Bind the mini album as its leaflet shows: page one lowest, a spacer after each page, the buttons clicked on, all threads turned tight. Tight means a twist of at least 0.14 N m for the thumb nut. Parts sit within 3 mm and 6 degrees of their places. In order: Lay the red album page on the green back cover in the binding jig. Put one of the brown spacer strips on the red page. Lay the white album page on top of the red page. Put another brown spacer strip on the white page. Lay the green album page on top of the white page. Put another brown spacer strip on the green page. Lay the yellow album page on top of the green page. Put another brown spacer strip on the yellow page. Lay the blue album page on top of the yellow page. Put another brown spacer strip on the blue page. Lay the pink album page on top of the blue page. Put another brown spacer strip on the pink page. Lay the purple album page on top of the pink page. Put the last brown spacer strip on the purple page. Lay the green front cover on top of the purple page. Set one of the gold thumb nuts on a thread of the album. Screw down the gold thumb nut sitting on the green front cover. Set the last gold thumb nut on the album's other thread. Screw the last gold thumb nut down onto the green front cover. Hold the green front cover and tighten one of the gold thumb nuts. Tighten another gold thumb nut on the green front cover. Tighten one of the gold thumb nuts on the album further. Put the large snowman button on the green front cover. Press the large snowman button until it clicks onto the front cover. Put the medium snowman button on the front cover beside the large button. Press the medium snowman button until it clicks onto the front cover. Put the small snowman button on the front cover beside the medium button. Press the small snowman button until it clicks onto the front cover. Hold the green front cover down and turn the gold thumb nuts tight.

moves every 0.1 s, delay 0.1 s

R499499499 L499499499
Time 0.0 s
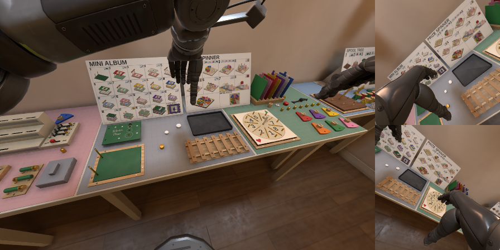C544 R581537302500600500486500599096t515488623i521606624m504606625r487607622l472604602e632535238 L500544334500600500514500401096t515512623i521394624m504394625r487393622l472396602e429515286 E492534

L499500499
hold
R499499499e502501501 Le500496499
R499500499e503501502 Le500494498
Re503501502 Le500493498
Re503502503 L499502499e500493498
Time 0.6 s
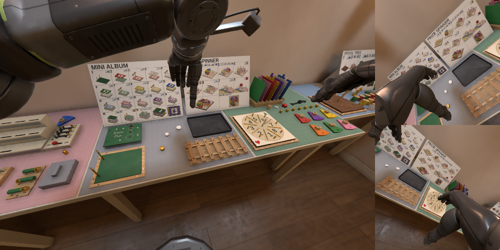C543 R581540304500600500486500599096t515488623i521606624m504606625r487607622l472604602e633538240 L500547336500600500514500401096t515512623i521394624m504394625r487393622l472396602e429516287 E492534

Re503502504 Le500491498
Re502503506 Le500489497
Re501506508 Le500489497
Re500508509 Le500490498
Re499509510 Le500488498
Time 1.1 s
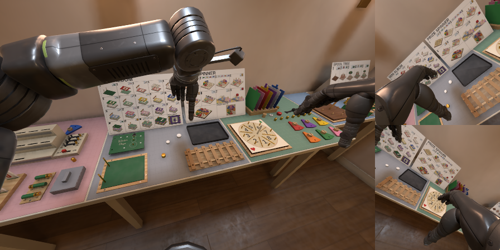C540 R580552310500600500486500599096t515488623i521606624m504606625r487607622l472604602e633551249 L499559342500600500514500401096t515512623i521394624m504394625r487393622l472396602e427521292 E492534

Re496512511 Le500487497
Re495513511 Le500486498
Re494511508 L499499499e501487498
Re494508505 Le501489499
R498498499e494507502 Le501490499
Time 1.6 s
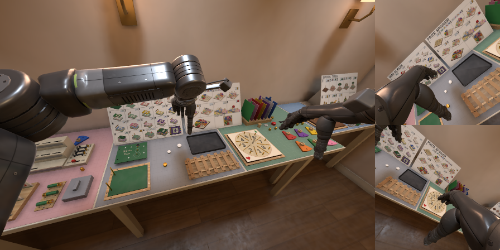C537 R579565317499600500486500599096t515488623i521606624m504606625r487607622l472604602e629570260 L498573349500600500514500401096t515512623i521394624m504394625r487393622l472396602e426528297 E492534

Re493506500 Le501489499
R499498499e493505498 L499498499e501489499
Re494504497 Le501491499
Re496502497 L499499499e501493499
Re497501498 Le501494500
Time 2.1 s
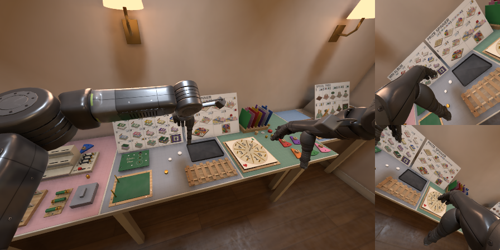C535 R578575320499600500486500599096t515488623i521606624m504606625r487607622l472604602e626582263 L497583352500600500514500401096t515512623i521394624m504394625r487393622l472396602e425534300 E492534

Re497501498 Le501496500
R499497499 L499497499
L499498499
hold
hold
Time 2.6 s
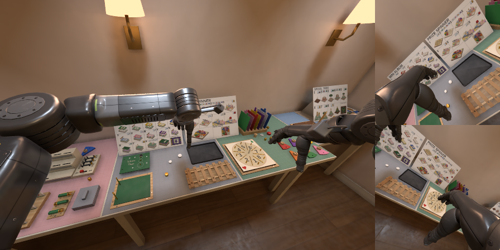C535 R578579321500600500486500599096t515488623i521606624m504606625r487607622l472604602e625585263 L497586353500600500514500401096t515512623i521394624m504394625r487393622l472396602e425535301 E492534

hold
E506509
E518529
E530549
E533554
E525539
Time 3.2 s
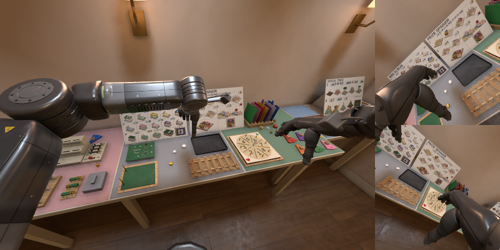C540 R583576317500600500492500600096t515488623i521606624m504606625r487607622l472604602e627583257 L505584354500600500509500400096t515512623i521394624m504394625r487393622l472396602e430533306 E495539

hold
hold
hold
hold
hold
hold
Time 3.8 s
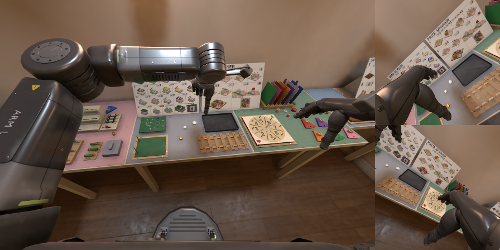C548 R591574311500600500500500600096t515488623i521606624m504606625r487607622l472604602e629580247 L515581354500600500500500400096t515512623i521394624m504394625r487393622l472396602e437531313 E500547

hold
Rr500499500
Ri501500500m501500500r500480501l501492504
Ri502500500m502500500r501448487l503463506
Rr502437457l507439486
Ri502500500r502457447l506446460
Rr502485460l505472455
Rr501499486l501496473
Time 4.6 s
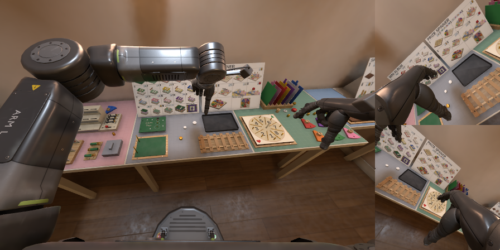C548 R591574311500600500500500600096t515488623i523605624m506606625r489540576l479539579e629580247 L515581354500600500500500400096t515512623i521394624m504394625r487393622l472396602e437531313 E500547

Rr500500498l500500491
Rr500500498
Rr500501497l500500498 Lr500502500
Rr500500498 Li501500500m501500500r500520501l501508504
Rr500500499l500500498 Li502500500r501552487l503537506
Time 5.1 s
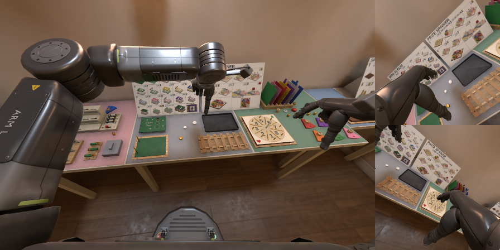C548 R591574311500600500500500600096t515488623i524605624m506606625r490540567l479539562e629580247 L515581354500600500500500400096t515512623i521394624m504394625r488399622l472397603e437531313 E500547

Rr500500499l500500498 Li502500500m502500500r502563457l507561486
Lr502543447l506555457
Lr502515460l504527453
Lr501501486l501504471
Lr500500498l500499493
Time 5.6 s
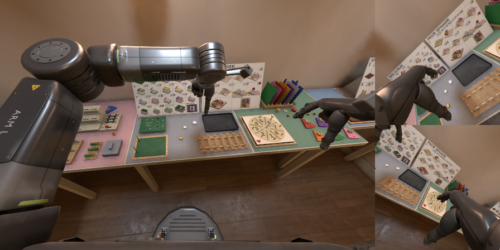C548 R591574311500600500500500600096t515488623i524605624m506606625r490540566l478539560e629580247 L515581354500600500500500400096t515512623i523394624m506394625r490460569l478462565e437531313 E500547

R498500501501499499500t500503501i500494501m500497500 L498499498500501500500t500498501i501506501m500503500r500499497l501499497
R496504511503492498500t500508501i500489501m500492500e502497493 L495503493500508500500t500492501i501511501m500508500
R493508521504484496500t500512501i500486501m500488500e503496492 L491508488500515500500t500489501i500514501m500512500
R492510525505480495500t500511500i500488500m500488500e500501499 L488511485500518499500t500488501i500512500m500512500r500500499
R492510526506480495500t500511500i500489500m500488500 L488511484500519499500t500488500i500511500m500512500
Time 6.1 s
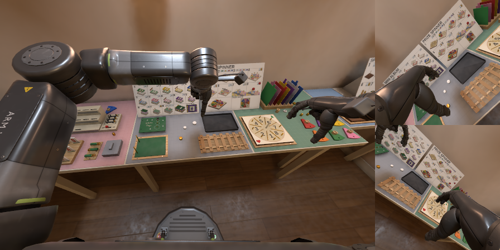C548 R589577317504600504484496599082t515498624i524592626m506597625r490540566l478539560e629579245 L513584351500600500485500401083t515503624i524407626m506404625r490459566l479461559e432532313 E500547

R492511526507480495500t500513500i500489500m500488500 L489510485500519500500t500488500i500511500m500512500
R493510526507479495500t500514500i500489500m500488500 L490509485500519500500t500488500i500512500m500512500
R493511526507480495500t500512500i500488500m501488500 L490510485499519500500t500488500i500512500m500512500
R493510526507480495500t500511500i500488500m501488500 L489510485499518500500t500489500i500512500m500512500e476506494
R492510525506480495500t500510500i500487500m500488500 L489511484500518500500t500490500i500506500m500512500
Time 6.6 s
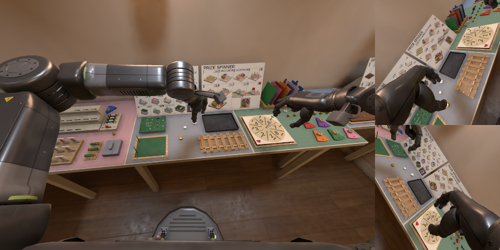C548 R586583332509598518448489585046t515516624i524575626m506578625r490540566l478539560e628581249 L508590343500600500451500413046t515485625i524426626m506422625r490460566l479461559e418537311 E500547

R493510525506480495500t500509500i500487500m500488500 L489510484500519499500t500491500i500505500m500505500
R493510526507480495500t500510500i500494500m500488500 L489510485499519499500t500497500m500504500
R493511526507480495500t500510500i500493500m500492500 L488510485500519500500t500496500
R494511525506480495500t500510500m500494500 L489510485500518500500t500495499i500504499m500505499
R494511525506480495500t500503499i499495499m500497499 L489510485500519500500t500498500i500500499m500501500
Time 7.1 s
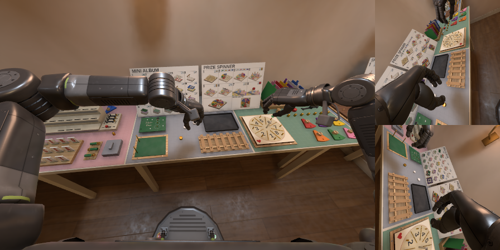C548 R583589348508594533417488554013t515532625i524559626m506561626r490540566l478539560e623586260 L502596334500600500422500438027t515475624i524433625m506432625r490460566l479461559e404543306 E500547

R494510525506480495500t501516494i498490496m499490496r500500498l501501498 L490510484499519500500i500499500e485508493
R494510525506480495500t500501500i500500499m500499500r500500501l501500500 L489510484499519499500e485506492
R494510525507480495500t501510498i500497499m500496499r500500499l500500499 L489510484500519499500
R493511524507480495500t502514495i499494498m500494497r500500497l500500498 L489511485500518500500
R494510525506480494500t500496501i500503501m500502501r500500501l500500501 L489510485500519500500
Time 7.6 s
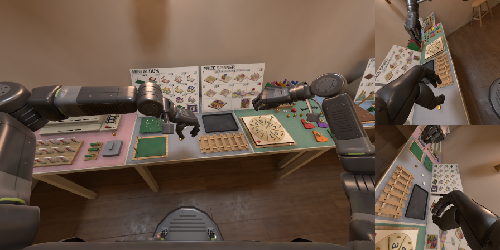C548 R580596362502590544403491522000t516541622i523554624m506555624r490540565l479539559e616589271 L497603327500600500406500466027t515474625i524432625m506432625r490460566l479461559e398547303 E500547

R495509524506481495500t499492503r500500502l500500501 L490510484500519500500
R496505514504488497500r500500502 L489510484500519500500
L490509485500518500500
R499498499 L494505490500511500500
L497501496
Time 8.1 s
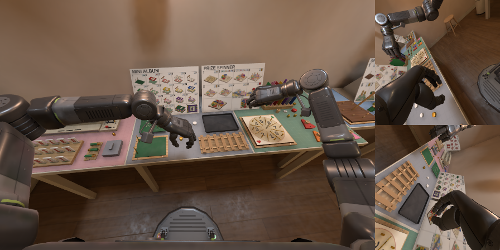C548 R578599370497587550400496500007t515536625i523558625m506558625r490540566l478539559e610588280 L492608319500600500400500500027t515474625i524432625m506432625r490460566l479461559e393554300 E500547

hold
R499499499
hold
hold
R499498498 L499498498
R499497498
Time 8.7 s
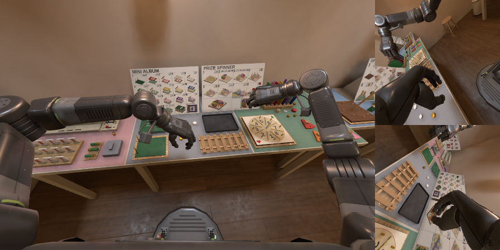C548 R578599370497587550400496500007t515536625i523558625m506558625r490540566l478539559e610588280 L492608319500600500400500500027t515474625i524432625m506432625r490460566l479461559e393554300 E500547

hold
L499499499
hold
hold
B501498500
B502492501
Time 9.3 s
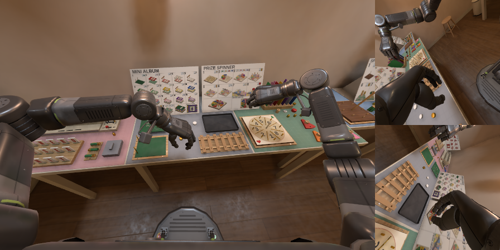C548 R578599370497587550400496500007t515536625i523558625m506558625r490540566l478539559e610588280 L492608319500600500400500500027t515474625i524432625m506432625r490460566l479461559e393554300 E500547

B505484503
B508476504
B511468504
B513460505
B515454507
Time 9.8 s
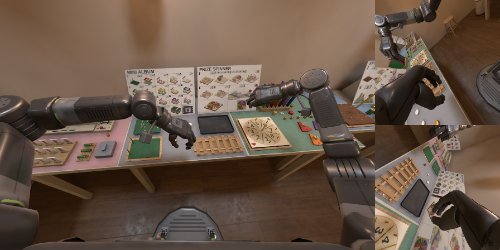C548 R579599370497586550400496501007t515536625i523558625m506558625r490540566l478539559e609588280 L492608319500600500400500500027t515474625i524432625m506432625r490460566l479461559e392554300 E500547

B517449508
B519444508
B519441508
B520439509
B520439509
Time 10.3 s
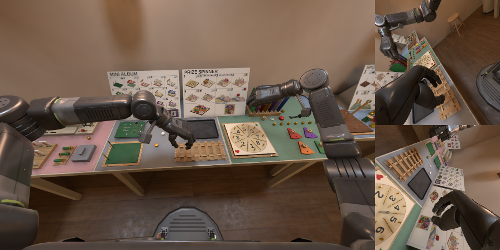C548 R578599370497587550400496501007t515536625i523558625m506558625r490540566l478539559e610588280 L492608319500600500400500500027t515474625i524432625m506432625r490460566l479461559e393554300 E500547

B520438509
B520439509
B519443508
B518447508
B516452507
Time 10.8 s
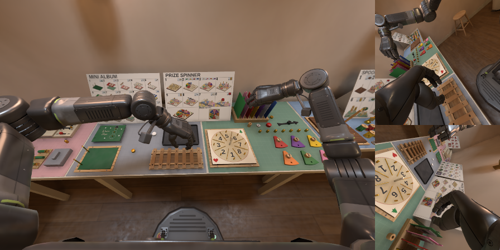C548 R578599370497587550400496500007t515536625i523558625m506558625r490540566l478539559e607588279 L492608319500600500400500500027t515474625i524432625m506432625r490460566l479461559e390554299 E500547

B514458506
B511464505
R498498498 B509471504
B507479503
B504488502
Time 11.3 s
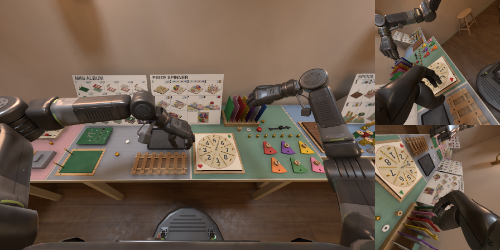C548 R578599370497587550400496500007t515536625i523558625m506558625r490540566l478539559e608588280 L491608318500600500400500500027t515474625i524432625m506432625r490460566l479461559e391554299 E500547

hold
hold
hold
hold
hold
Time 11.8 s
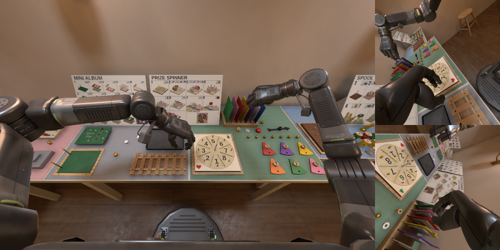C548 R578599370497586550400496500007t515536625i523558625m506558625r490540566l478539559e611588280 L492608319500600500400500500027t515474625i524432625m506432625r490460566l479461559e394554300 E500547

hold
hold
hold
R495499522 L498520498
R493502543 L498540498
